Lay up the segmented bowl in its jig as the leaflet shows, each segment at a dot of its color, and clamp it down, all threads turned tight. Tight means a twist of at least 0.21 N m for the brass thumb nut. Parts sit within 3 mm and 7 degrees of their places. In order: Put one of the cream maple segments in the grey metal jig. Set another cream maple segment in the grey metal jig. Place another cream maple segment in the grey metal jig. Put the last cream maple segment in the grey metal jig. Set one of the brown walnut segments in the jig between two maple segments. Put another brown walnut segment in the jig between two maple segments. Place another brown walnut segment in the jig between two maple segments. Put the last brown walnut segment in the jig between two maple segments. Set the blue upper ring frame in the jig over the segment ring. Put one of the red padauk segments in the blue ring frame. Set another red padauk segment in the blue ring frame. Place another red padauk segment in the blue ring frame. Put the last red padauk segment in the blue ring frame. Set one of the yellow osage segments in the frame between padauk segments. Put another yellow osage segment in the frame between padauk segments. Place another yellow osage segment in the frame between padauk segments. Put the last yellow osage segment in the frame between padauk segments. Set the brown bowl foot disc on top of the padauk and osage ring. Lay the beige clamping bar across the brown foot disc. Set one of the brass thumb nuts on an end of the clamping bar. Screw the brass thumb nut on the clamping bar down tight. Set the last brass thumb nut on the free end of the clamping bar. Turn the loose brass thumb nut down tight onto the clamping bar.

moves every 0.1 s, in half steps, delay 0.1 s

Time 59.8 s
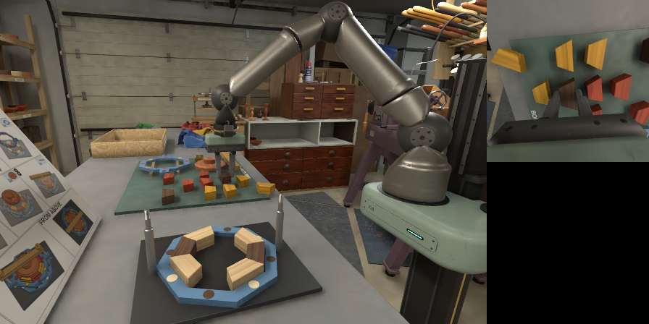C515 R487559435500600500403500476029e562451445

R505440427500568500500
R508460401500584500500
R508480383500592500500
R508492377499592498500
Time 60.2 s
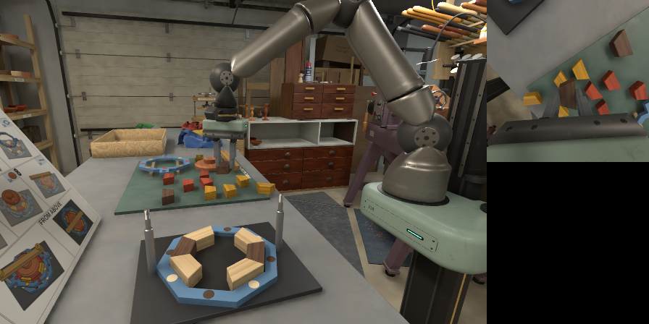C515 R488548417499600500405499531029e566444432

R507502375499588498500
R509508374500586500500
R509514374500586500500
R508518377500582500500
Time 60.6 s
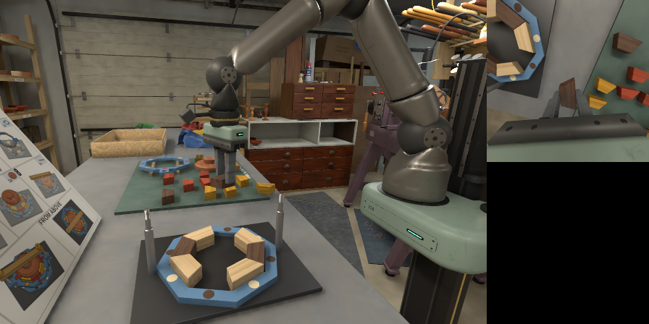C515 R490548389500600500445500583029e564443416

R508522383500578500500e481516438
R509522394500572500500e484518443
R505526422498554501500
R501524451498534501500
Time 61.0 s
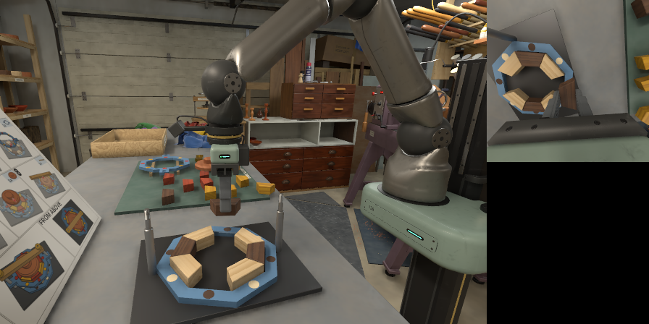C515 R492553365501600501498500600029e560446402

R501514479500516500500
hold
hold
hold
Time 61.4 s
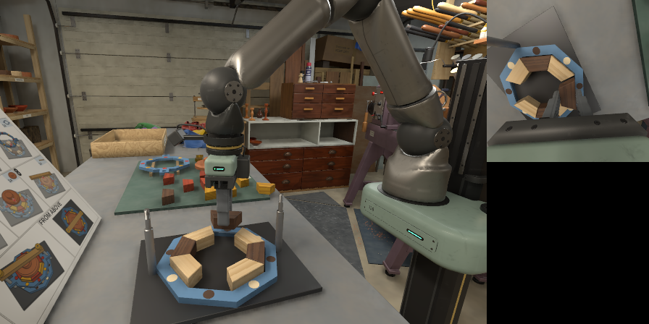C515 R492556360500600500509500600029e558448397

hold
R501506502
R501512502
R499516503
R501516502
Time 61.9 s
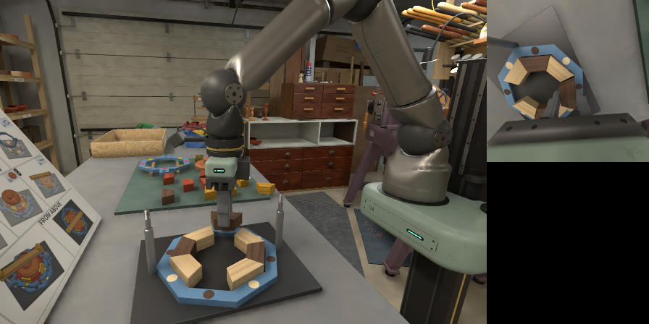C515 R492557361500600500509500600029e558448397

R501518502
R500520500
R499520498
R500520500
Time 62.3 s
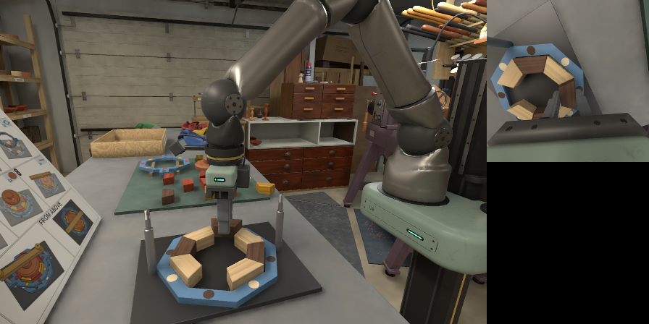C515 R492561361500600500509500600029e556450397

R500516500
R500508500
R500502500
hold
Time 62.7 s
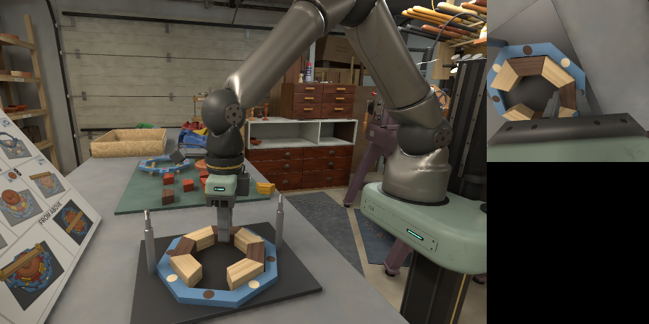C515 R492565361500600500509500600029e555451396

hold
R500502500500500500513
hold
hold
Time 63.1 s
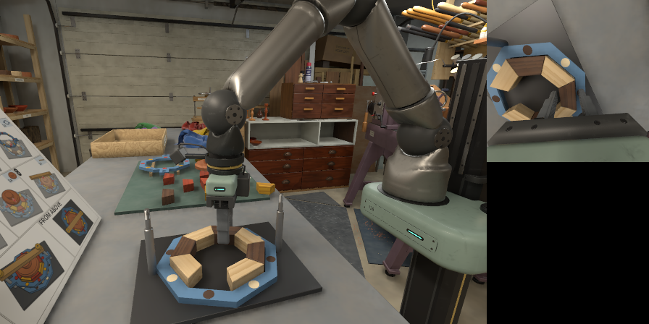C515 R492565361500600500509500600042e555451396

hold
R500490500
R498474501
R490462511500508500500
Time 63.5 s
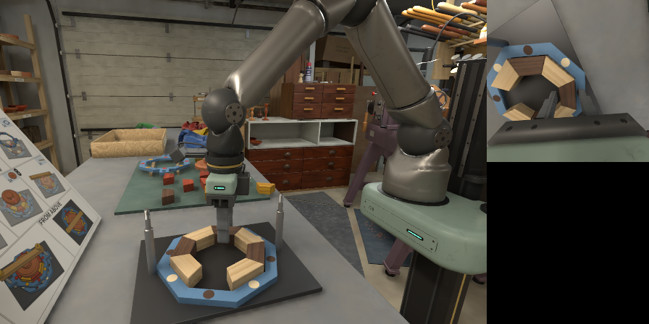C515 R492563361500600500509500600042e555451396

R475458527500522500500
R455462550500538500500
R435468573500556500500
R424478587500564500500
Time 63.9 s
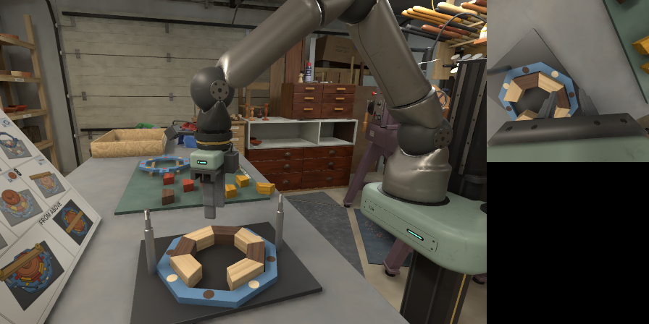C515 R485555369500600500530500595042e557449399

R421484591500568500500
R421490591500568500500
R420494592500568500500
R422500588500566500500
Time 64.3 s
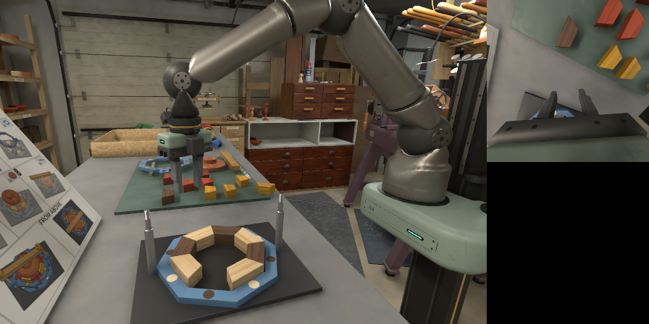C515 R467551389501600500574500567042e550454403

R425508585501562502500
R439516567501550502500
R461522543500534500500
R480518523500518500500
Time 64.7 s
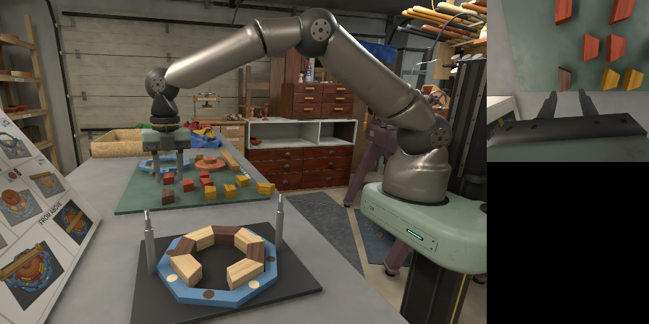C515 R453553406500600500595500530042e540466407

hold
hold
hold
hold
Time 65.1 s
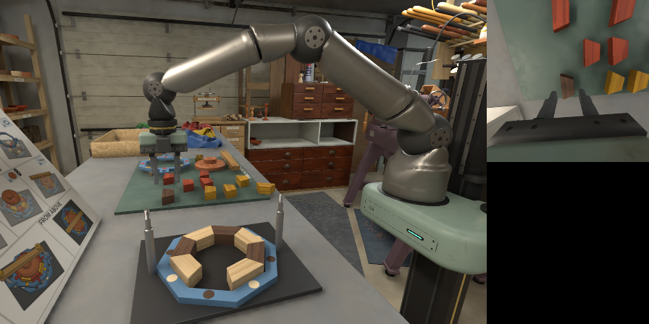C515 R451555408501600500597500526042e537469408

R500512500
R500524500
R501532502e495510507
R499534503e493512508
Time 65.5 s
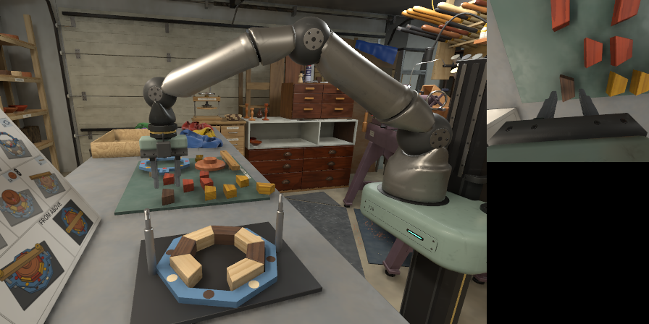C515 R451559408500600500597500526042e537470408

R499530503
R499522498
R502512499
R502506499
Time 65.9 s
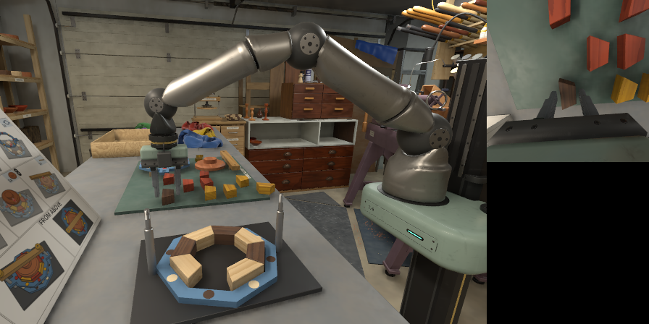C515 R451564408500600500597500526042e535472409

R500502500
hold
R500500500500500500476
hold
hold
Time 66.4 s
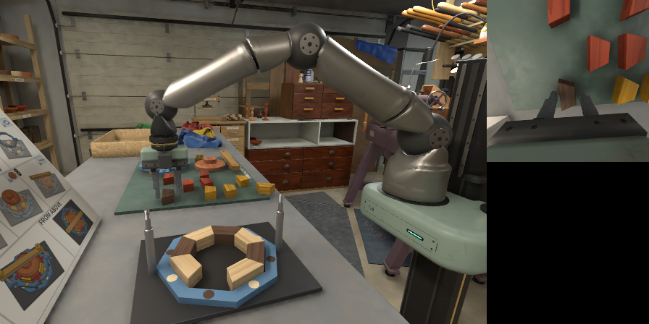C515 R451565408500600500597500526041e535472409

hold
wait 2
R500484500
R502470495500498500500
R514462473500488500500
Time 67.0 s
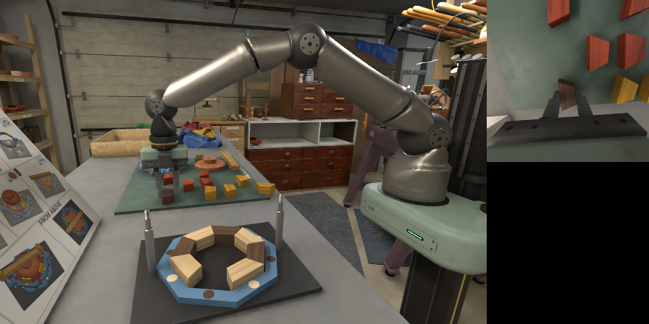C515 R451564408500600500597500526029e535472409

R526466448500478500500
R536470423500466500500
R546476405500458500500
R551482398502454499500
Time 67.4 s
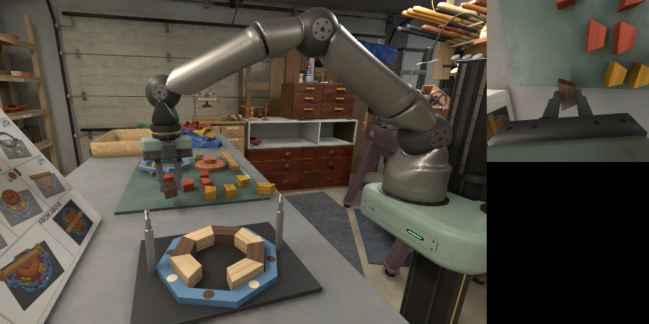C515 R456556397500600500591500541029e540465405

R553486397500454500500
R552490395500454500500
R552492395500452500500
R551494394499452498500
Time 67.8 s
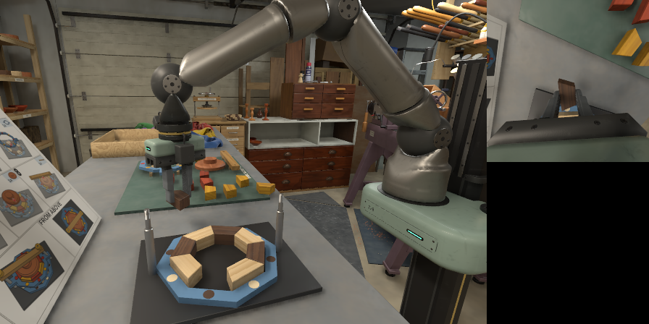C515 R468553374500600500571500570029e548458397

R552494395499454498500
R550498396500454500500e513496472
R550502396500454500500
R549508403500456500500
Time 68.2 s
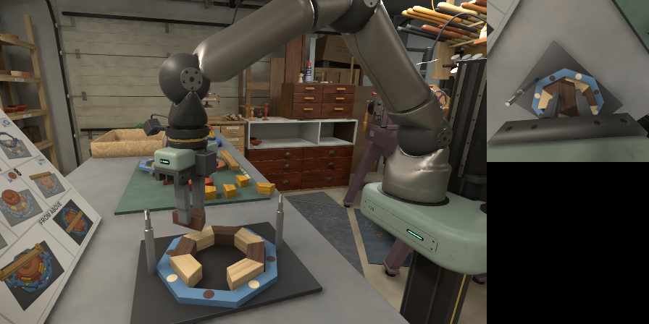C515 R479552351500600500541500591029e552456390

R545512412500460500500
R532516436499472498500
R518520463499484498500
R507512483498492501500
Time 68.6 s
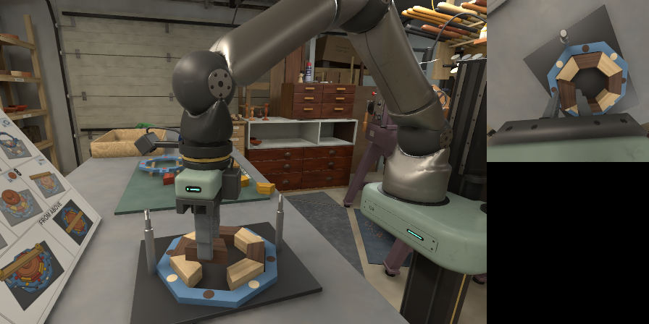C515 R489554332500600501513499599029e553457382

hold
hold
hold
R499506503
